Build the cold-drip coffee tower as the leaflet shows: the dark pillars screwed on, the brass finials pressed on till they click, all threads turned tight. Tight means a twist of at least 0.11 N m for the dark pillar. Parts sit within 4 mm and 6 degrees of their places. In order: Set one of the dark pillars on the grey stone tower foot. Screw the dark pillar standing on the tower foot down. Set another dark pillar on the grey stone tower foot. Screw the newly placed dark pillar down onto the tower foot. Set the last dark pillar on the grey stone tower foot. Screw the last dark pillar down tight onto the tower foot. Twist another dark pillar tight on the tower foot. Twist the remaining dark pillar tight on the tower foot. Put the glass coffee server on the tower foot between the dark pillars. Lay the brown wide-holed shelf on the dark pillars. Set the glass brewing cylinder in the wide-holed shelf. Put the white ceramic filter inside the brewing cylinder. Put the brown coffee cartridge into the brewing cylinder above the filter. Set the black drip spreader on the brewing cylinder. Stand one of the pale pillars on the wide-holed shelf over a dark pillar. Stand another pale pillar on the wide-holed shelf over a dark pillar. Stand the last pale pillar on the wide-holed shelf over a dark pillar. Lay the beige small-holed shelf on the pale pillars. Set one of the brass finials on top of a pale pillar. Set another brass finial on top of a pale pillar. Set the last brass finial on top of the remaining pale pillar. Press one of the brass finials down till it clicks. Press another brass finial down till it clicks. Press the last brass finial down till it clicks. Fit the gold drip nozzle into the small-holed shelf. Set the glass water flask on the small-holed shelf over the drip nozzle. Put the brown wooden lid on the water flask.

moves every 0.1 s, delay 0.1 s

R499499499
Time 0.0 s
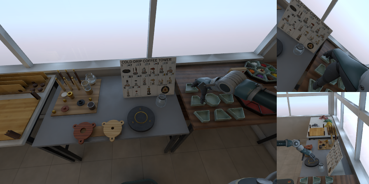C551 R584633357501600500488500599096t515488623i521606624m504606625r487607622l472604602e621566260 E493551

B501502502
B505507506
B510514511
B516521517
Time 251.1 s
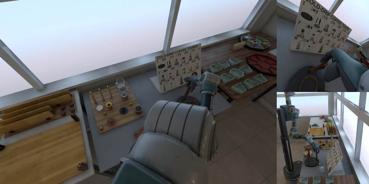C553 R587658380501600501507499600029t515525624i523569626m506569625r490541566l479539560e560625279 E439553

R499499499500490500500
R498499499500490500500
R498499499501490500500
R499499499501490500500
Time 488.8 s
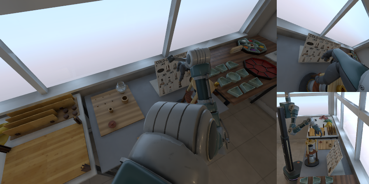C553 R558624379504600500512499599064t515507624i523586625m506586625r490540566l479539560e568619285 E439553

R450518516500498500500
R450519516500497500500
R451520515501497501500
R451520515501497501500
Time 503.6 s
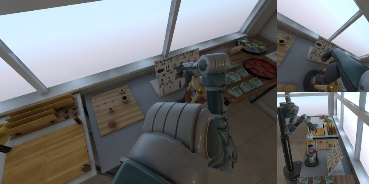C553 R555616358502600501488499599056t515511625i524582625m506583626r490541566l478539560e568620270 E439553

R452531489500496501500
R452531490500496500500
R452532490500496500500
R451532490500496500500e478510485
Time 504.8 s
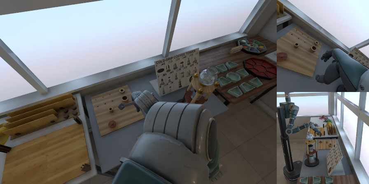C553 R495657346502600502472499596056t515511625i524582625m506583626r490541566l478539560e560626265 E439553

R453532489500496501500e480510517
R453532488499497501500e477511516
R454532489500497500500e472512511
R455533489500497500500e471511513
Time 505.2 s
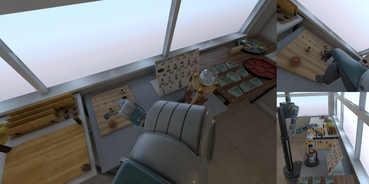C553 R476671341501600501467499594056t515511625i524582625m506583626r490541566l478539560e553629272 E439553

R457534490500497500500e474508514
R464533492500498501500e474507509
R476527494500499501500e481505503
R487520495e492502506
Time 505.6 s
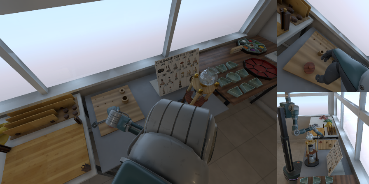C553 R458686338501600501463499593056t515511625i524582625m506583626r490541566l478539560e541634277 E439553

R496510498
R500503499
hold
hold
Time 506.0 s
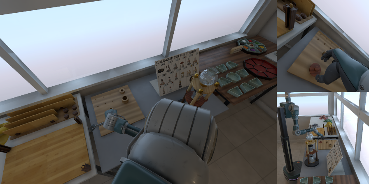C553 R455692337501600501463499593056t515511625i524582625m506583626r490541566l478539560e539634278 E439553

R500499499500499500500
hold
hold
hold
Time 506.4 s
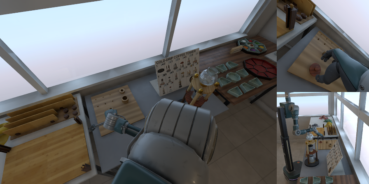C553 R455691337501600501462499593056t515511625i524582625m506583626r490541566l478539560e539634278 E439553

hold
hold
hold
R502500499
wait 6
R500503499t500505500i500495500m500495500
R500508498
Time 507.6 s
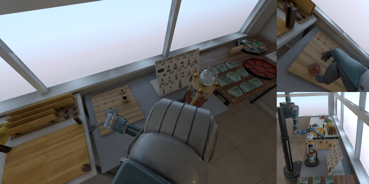C553 R455692337501600501462499593056t515511625i524582625m506583626r490541566l478539560e540634278 E439553

R500514498i500495500m500495500
R500517498t500504500i500495500m500495500
R499515498t500504500i500495500m500495500
R499511499t499504500i500495500m500495500
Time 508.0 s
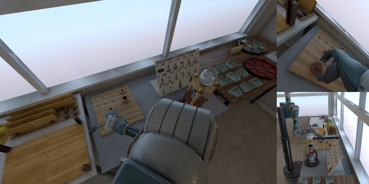C553 R455697337501600501462499593046t516516625i523576626m506577626r490541566l478539560e539634278 E439553

R500506499t499504500i500495500m500494500
Rt500504500i500495500m500494500
Rt500505500i500495500m500494500
Rt500505500i500494500m500494500
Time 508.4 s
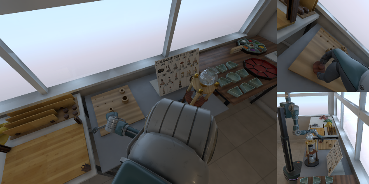C553 R455700337501600501462499593034t515521625i523570626m506570626r490541566l478539560e538635277 E439553

Rt500505500i500494500m500494500
Rt500505500i500494500m500494500
Rt500505500i500494500m500494500
Rt500505500i500494500m500494500
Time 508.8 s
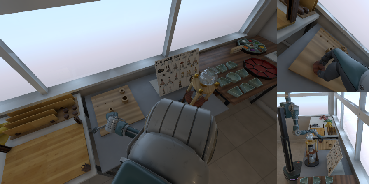C553 R455700337501600501462499593021t515526625i524563626m506562626r490541566l478539560e538634277 E439553

Rt500505500i500494500m500494500
Rt500504499i500498499m500498499
Rt501510497i499496498m500497497r500500498l501500498
Rt501515495i499495497m500495496r500500497
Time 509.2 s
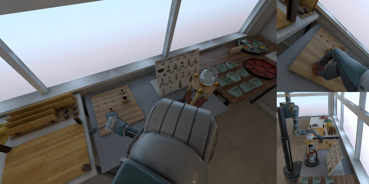C553 R455700337501600501462499593015t515528625i524558626m506558626r490541566l478539560e538634277 E439553

Rt501516495i499493497m500493496l501501497
Ri498492497r500500497
Rm499492497r500500497l501500497
Ri498492498l500500498
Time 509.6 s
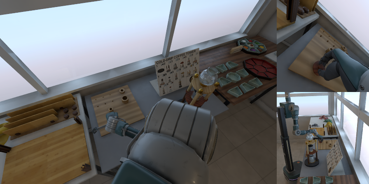C553 R455700337501600501462499593013t515530624i524559625m507559625r490541563l479540557e538634277 E439553

Rr500500497l500500498
Rl500500498
R500498499
R501491499r500501497l500501498
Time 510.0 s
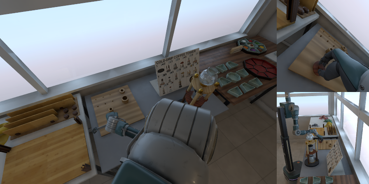C553 R455700337501600501462499593013t515530624i524559626m506558625r490540560l479540554e538634277 E439553

R505482500
R516471503500501500500
R528464506500502500500r500501498l500501499
R537462507e537486506
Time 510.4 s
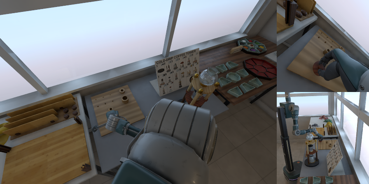C553 R458693337501600501463499593013t515530624i524559626m506558625r490541557l478541552e542633277 E439553

R541462508500501500500e540483507
R542463508500502500500e540481506
R543463508
R543463508500502499500
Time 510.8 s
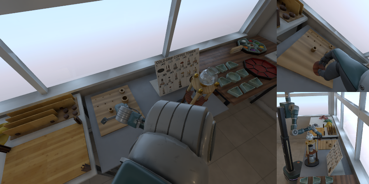C553 R474677341500600501465499594013t515530624i524559626m506558625r490542556l478541551e557627279 E439553

R543463509500502499500
R543463509500503500500
R542463509
R542464508500502500500
